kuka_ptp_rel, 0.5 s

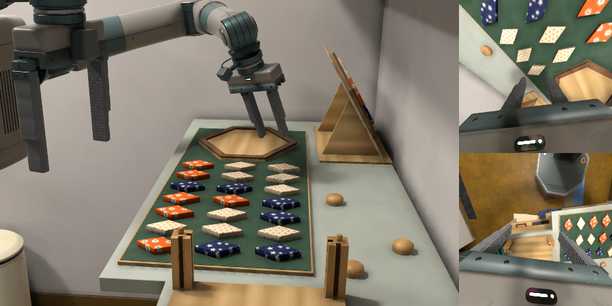R joints 120 46 -92 118 -62 98 -107, 475 -217 263, 0 0 -100, 0 100 0, 128. L joints 109 65 -105 120 -102 91 -48, 567 421 117, 25 24 -94, -95 24 -20, 52. Torso joints 590. Base. Camera 940 -812 500, -35 88 -32, 93 37 0

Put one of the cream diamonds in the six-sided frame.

R: PTP_REL {A1 0.02, A2 -0.01, A3 0.01, A4 -0.09, A5 0.03, A6 0.05, A7 -0.06}
L: PTP_REL {A1 -2.36, A2 5.62, A3 -1.65, A4 0.59, A5 8.70, A6 -4.33, A7 -21.88}
